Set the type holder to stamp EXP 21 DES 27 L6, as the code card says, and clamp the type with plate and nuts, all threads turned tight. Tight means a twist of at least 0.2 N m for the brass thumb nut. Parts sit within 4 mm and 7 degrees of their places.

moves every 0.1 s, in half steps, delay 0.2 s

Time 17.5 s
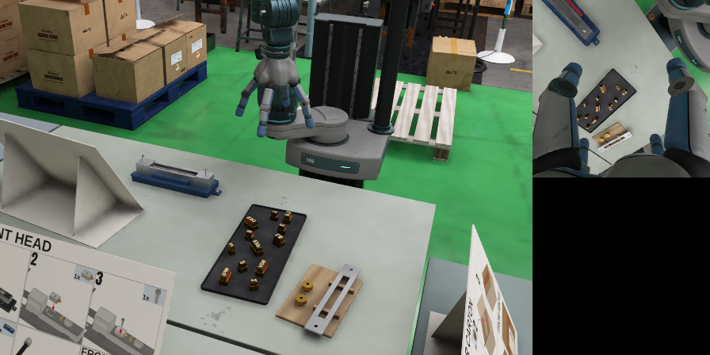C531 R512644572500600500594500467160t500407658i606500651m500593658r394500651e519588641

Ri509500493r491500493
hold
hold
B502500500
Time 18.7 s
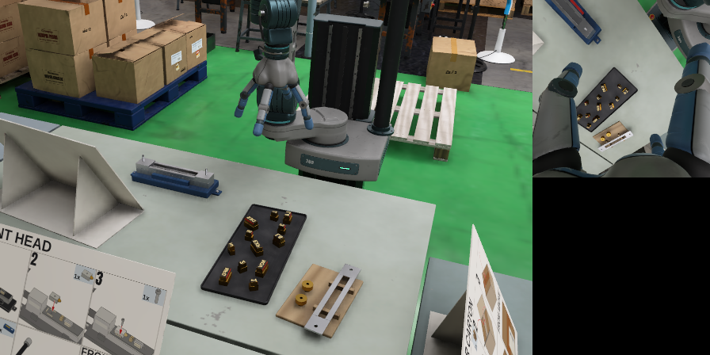C531 R511644570500600500594500467160t500407658i624500638m500593658r376500638e518588639

R508512490500508500500e592512488
R511506495501508502500t500511499m500489499e581512485
R505500497501508502500t500511499m500490499e565508482
R505500497501508502500t500512500m500489500e548504483
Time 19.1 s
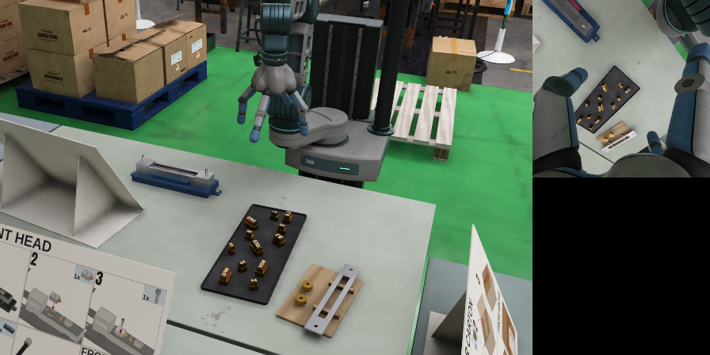C531 R511648568501600500592499462145t500418658i624500638m500583658r376500638e530589637

R504504495498508501500t500513500m500488500e527502490
R503508493498508501500t500513500m500488500
R502520482500520500500t500512500m500488500
R504544459500542500500t500512500m500488500
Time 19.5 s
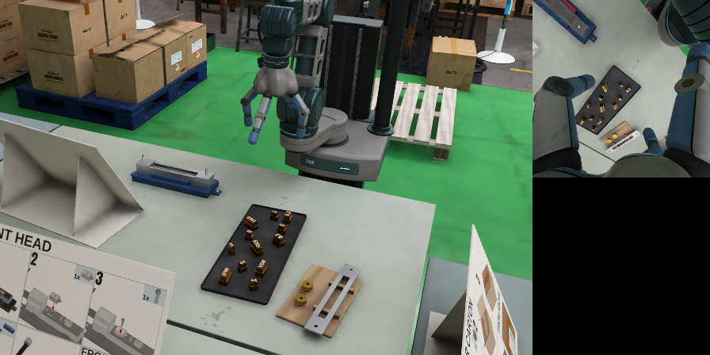C531 R512649567500600500590500456118t500433657i624500638m500570658r376500638e540590633

R508564442500564500500t500512500m500488500
R510574434500580500500t500512500m500488500
R510576431498590501500t500512500m500488500
R510578431498594501500t500512500m500488500
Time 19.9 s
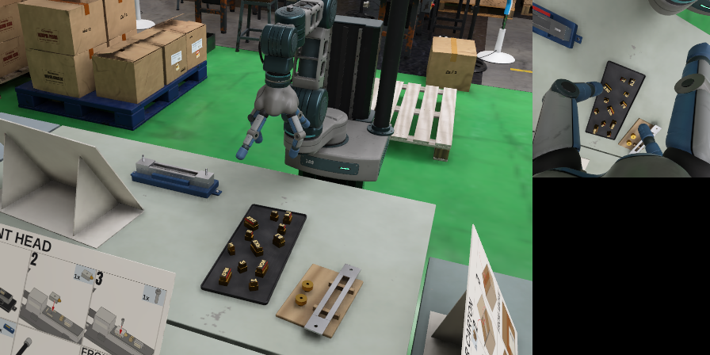C531 R513659557501600500568500427088t500448657i624500638m500556658r376500638e540589626

R510578434498596501500t500512500m500488500
R508578435498594501500t500512500m500488500
R507578441498584501500t500512500m500488500
R507576452498572501500t500507500m500487500
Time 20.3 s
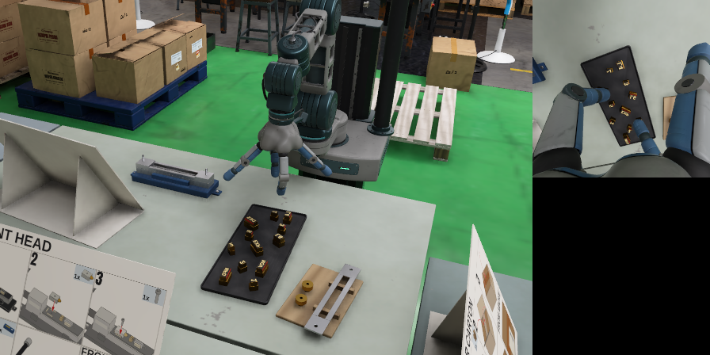C531 R515676543500600501504501400059t500464657i624500638m500542658r376500638e541588608

R504570466497558499500t500505500m500488500
R503562479496544500500t500504499m500495498
R501554490498532501500t500514495i497500502m500484493r503500502
R500544496498516501500t500503499i499500500m500494498r501500500
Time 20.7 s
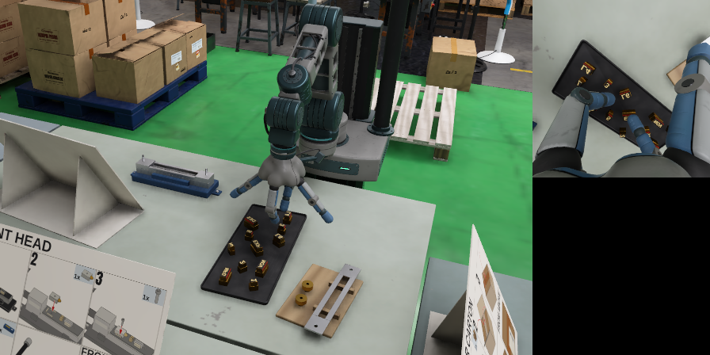C531 R516692534501600501455501411035t500473657i624500638m500527658r376500638e540591593

R499532498498506501500t500507497i497500503m500485495r503500503
Rt500494503i502500498m500505504r498500498
hold
Rm500509504
